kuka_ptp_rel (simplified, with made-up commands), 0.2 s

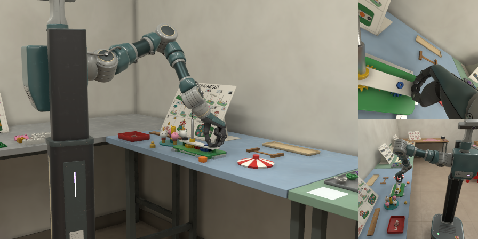R joints 134 59 93 120 140 53 60, -28 -604 56, 1 -1 -100, -4 -100 1, 19, tips 16 29 124, 24 63 126, 7 64 125, -10 43 56, -22 42 51. Torso joints 656. Base. Camera -1556 307 424, 89 -44 -15, -44 -90 0

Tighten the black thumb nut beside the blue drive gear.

PTP_REL {A1 0.08, A2 -2.63, A3 2.81, A4 0.95, A5 7.24, A6 -9.06, A7 4.62}
GRIP(4.0)
